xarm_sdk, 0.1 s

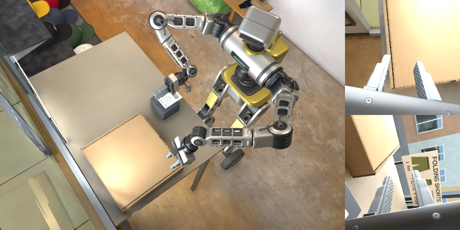R 459 -155 173, 98 3 -18, 18 0 98, 32. L 605 166 203, 48 -13 -87, -27 -96 0, 39. Base. Camera 900 474 1403, -32 -36 -88, -81 59 5
right.set_servo_cartesian([458.9, -154.7, 173.0, 100.2, -0.4, 91.9])
right.set_gripper_position(244)
left.set_servo_cartesian([604.7, 165.6, 203.1, -179.8, -29.6, -15.5])
left.set_gripper_position(301)
base.move(0.0, 0.0, 0.0)

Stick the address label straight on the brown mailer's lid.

right.set_servo_cartesian([458.4, -154.4, 173.7, 100.1, -0.4, 91.9])
left.set_servo_cartesian([604.1, 166.0, 203.8, -179.8, -29.8, -15.5])
base.move(-54.2, 0.0, 0.1)
